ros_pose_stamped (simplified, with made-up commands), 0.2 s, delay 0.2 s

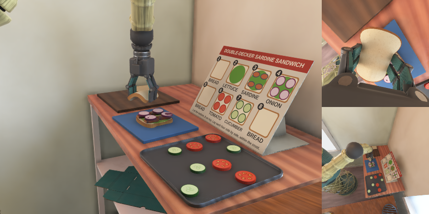R 698 -64 87, 0 1 -100, 38 -92 -1, 76. Base. Camera 40 -897 394, 64 70 -32, 74 -67 0
pose: {position: {x: 0.6981, y: -0.0637, z: 0.0872}, orientation: {x: -0.981, y: -0.195, z: 0.000, w: 0.006}}
gripper: {position: 0.0760}
base: {forward: 0.0000, left: 0.0000, turn_left: 0.000}

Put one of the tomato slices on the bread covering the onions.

pose: {position: {x: 0.6818, y: -0.1219, z: 0.0847}, orientation: {x: -0.999, y: -0.048, z: 0.001, w: 0.005}}
